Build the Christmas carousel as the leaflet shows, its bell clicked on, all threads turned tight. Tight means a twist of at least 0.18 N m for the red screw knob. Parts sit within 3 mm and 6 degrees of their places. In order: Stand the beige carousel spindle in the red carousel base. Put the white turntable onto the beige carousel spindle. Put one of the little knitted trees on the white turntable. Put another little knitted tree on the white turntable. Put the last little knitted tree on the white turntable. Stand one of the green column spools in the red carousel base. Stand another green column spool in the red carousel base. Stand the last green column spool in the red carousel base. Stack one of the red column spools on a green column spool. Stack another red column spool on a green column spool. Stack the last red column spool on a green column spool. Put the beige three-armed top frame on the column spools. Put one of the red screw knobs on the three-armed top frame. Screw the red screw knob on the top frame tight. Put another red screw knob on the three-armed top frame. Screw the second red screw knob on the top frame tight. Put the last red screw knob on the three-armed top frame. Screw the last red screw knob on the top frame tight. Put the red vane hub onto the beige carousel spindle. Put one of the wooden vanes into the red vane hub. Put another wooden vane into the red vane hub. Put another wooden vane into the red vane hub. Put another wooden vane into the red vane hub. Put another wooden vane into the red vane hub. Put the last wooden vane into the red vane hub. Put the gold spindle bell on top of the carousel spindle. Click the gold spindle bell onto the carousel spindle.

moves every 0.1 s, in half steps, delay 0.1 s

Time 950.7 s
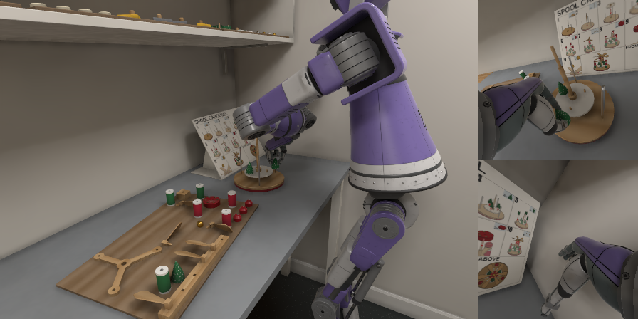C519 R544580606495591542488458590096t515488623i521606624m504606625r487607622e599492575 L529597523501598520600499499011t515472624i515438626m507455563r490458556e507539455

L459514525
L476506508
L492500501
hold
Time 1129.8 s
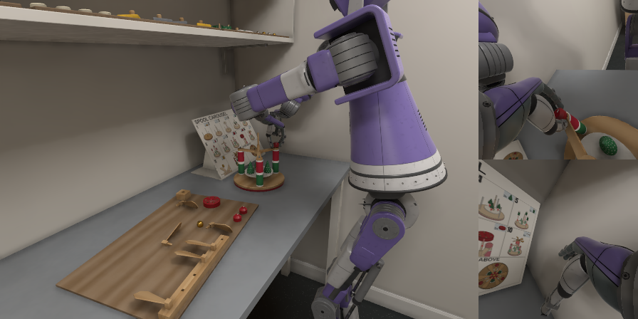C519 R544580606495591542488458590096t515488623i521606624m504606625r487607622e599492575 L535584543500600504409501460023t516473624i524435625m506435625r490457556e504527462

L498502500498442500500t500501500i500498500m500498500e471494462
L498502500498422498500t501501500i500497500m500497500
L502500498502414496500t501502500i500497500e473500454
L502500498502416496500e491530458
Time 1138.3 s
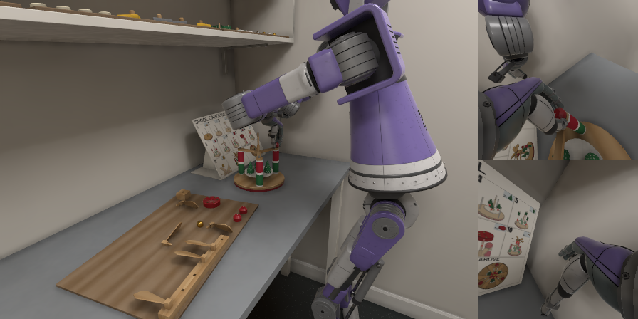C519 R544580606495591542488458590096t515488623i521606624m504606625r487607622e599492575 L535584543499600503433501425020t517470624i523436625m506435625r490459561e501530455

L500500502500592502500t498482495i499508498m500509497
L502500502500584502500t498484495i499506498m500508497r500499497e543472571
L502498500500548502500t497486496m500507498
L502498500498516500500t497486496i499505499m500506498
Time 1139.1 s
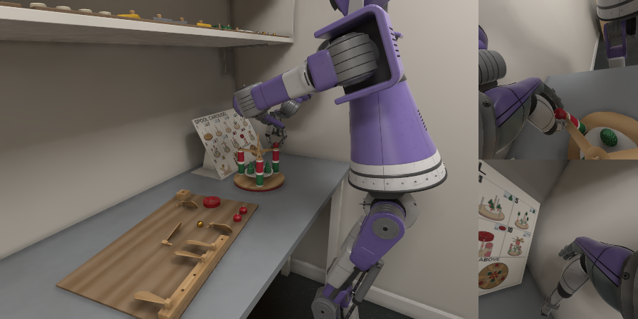C519 R544580606495591542488458590096t515488623i521606624m504606625r487607622e599492575 L535584543500600503402501481021t516471624i523436625m506435625r490458556e509526468

L500500500500488500500t499497500i500501500m500501500r500501500
L500500500500474500500t501500500i500499500m499499500
L500500500500444500500t500501500i500498500m500498500
L500502500500416498500t500501500i500497500m500498500e452500437
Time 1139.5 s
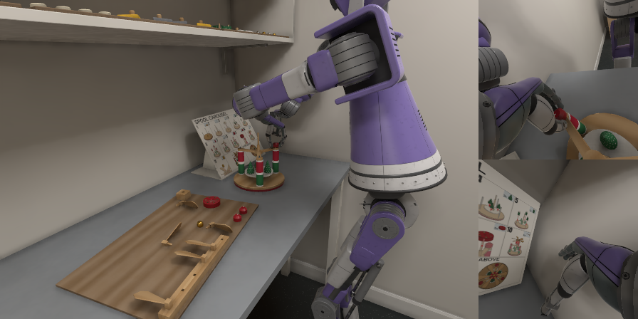C519 R544580606495591542488458590096t515488623i521606624m504606625r487607622e599492575 L535584543499600503406500466024t515473625i524435625m506434625r490458556e504528462

L500500500500410496500t500502500i500497500m500497500
L502500498502412496500e473508450
L504500498502416496500t501502500r500500501e497550454
L502500500502414496500t500501500r500501505e514566465
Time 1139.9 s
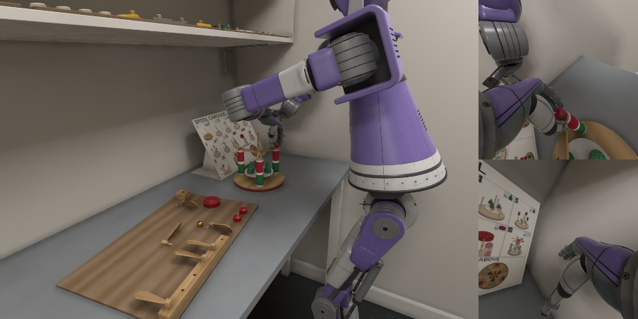C519 R544580606495591542488458590096t515488623i521606624m504606625r487607622e599492575 L535584543499600503447502415029t515475625i524432625m506431625r490458556e499531451

L496498502502434498500m501500500r500500507
L498498502502468500500r500500506
Li500499500r500501505
hold
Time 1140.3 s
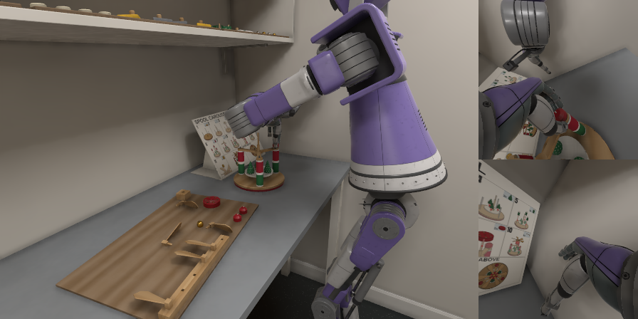C519 R544580606495591542488458590096t515488623i521606624m504606625r487607622e599492575 L535584543500600504483503402030t515476625i524431625m506431625r490459563e501537449

L500500500r500501502
Lr500500501
Lt500496500i500502500m500503500
L500500500500504500500t500495500i500504500m500505500
L500500500500508500500
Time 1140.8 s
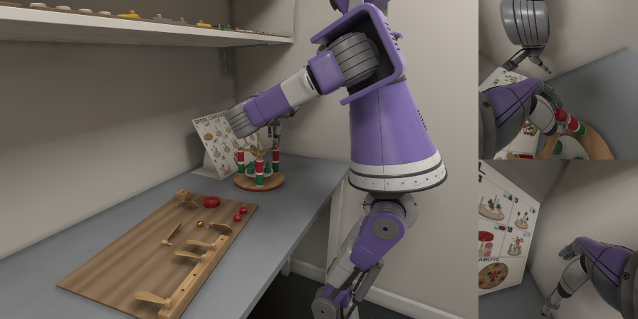C519 R544580606495591542488458590096t515488623i521606624m504606625r487607622e599492575 L535584543499600503482503402027t515474625i524431625m507433625r490460566e501537449

L500500500500514500500t499500500i500504500m500501500
L500502500498524500500t500487496i499503499m500506497r500500499
L500502500498550502500t502477492i499508497m499510495r500500497
L500502500500576502500t502477492i499508497m499510496
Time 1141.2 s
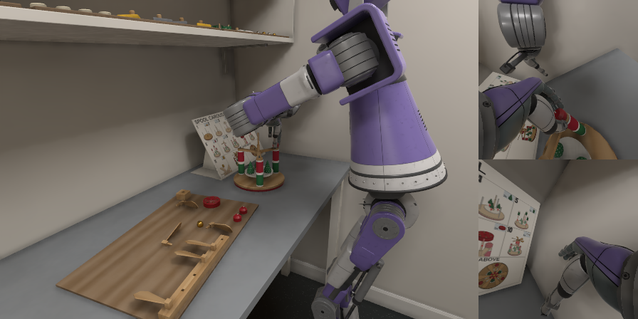C519 R544580606495591542488458590096t515488623i521606624m504606625r487607622e599492575 L535584543499600503466502406022t516471624i523435625m506435625r490460565e499533450

L500500500500584502500t501479493i499509498r500500497
L500498500500588502500t500479493i499509498m500510497r500500497
L500500502500592502500
L502500502500596502500t499481494i499508498r500500497e549472581
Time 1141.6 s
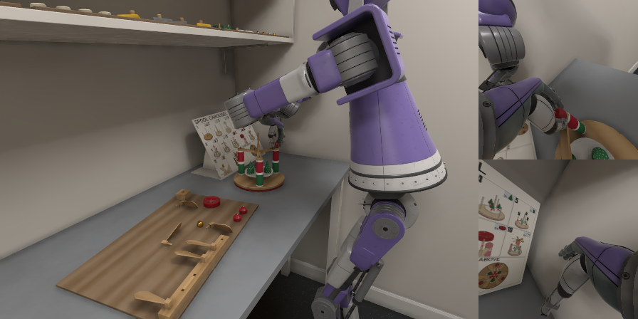C519 R544580606495591542488458590096t515488623i521606624m504606625r487607622e599492575 L535584543500600503417501445020t517470624i524435625m505435625r490460561e504530460

L502498500500578502500t498483495i499507498m500508497r500499497
L502498500500540502500t497485495i499505498m501507497
Lt496487496i499504499m501505498r500499498
L502498500498502502500t496488497i499503499r500499498
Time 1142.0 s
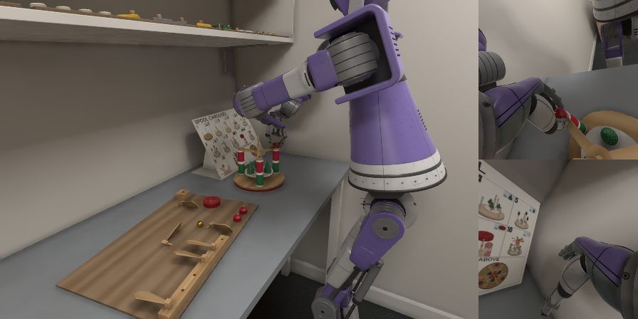C519 R544580606495591542488458590096t515488623i521606624m504606625r487607622e599492575 L535584543500600504401501485020t518471624i524435625m506436625r490459558e510527469

Lt496489497m500505498
Lr500499499
L502500500500496500500t498494498i500502499m500502499
L500500500500486500500t500499500i500499500m500500501r500501501
